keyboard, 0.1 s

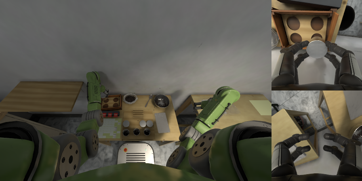R 492 666 263, 0 100 0, -90 0 43, 34, tips 18 -25 131, 18 25 131, -18 25 130, -18 -25 130. L -310 737 458, 0 100 0, -100 0 -9, 41, tips 19 29 145, 18 -28 146, -18 -28 146, -18 29 146. Base. Head 0 55. Camera 855, 0 82 57, 100 0 0

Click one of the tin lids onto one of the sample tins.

L> x15
